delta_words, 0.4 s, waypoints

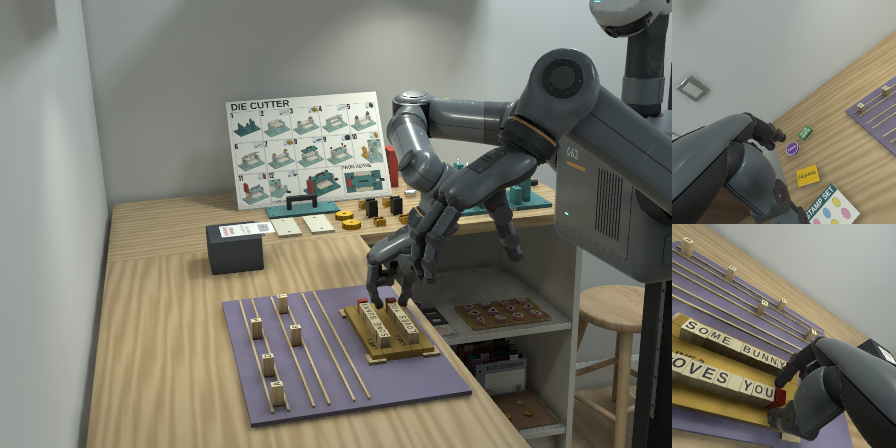R 76 583 1357, -1 100 -2, -100 0 7, 13, tips 16 26 124, 25 67 125, 6 43 71, -13 40 63. L 141 339 901, 0 100 0, 97 0 26, 96, tips 17 13 122, 29 -106 123, 6 -107 125, -18 -107 121. Camera 1449, -1 31 95, 100 4 0

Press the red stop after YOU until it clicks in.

R right 9 up 27 away 3 close 1t501501500i500500500m500500503r500500503 L right 0
